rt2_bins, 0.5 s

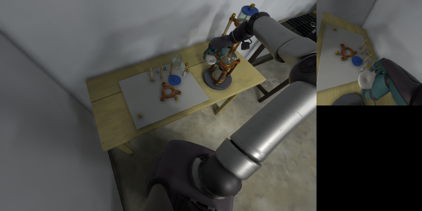R 627 103 217, 0 0 -100, -8 100 0, 36, tips 15 11 125, 15 80 125, 6 45 62, -10 43 56, -22 42 51. Camera 2 176 749, 42 16 -89, 36 -93 0

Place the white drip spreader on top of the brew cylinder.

0 171 64 139 128 128 75 199 128 128 128 128 128 128 128 128 128 128 128 128 128 128 128
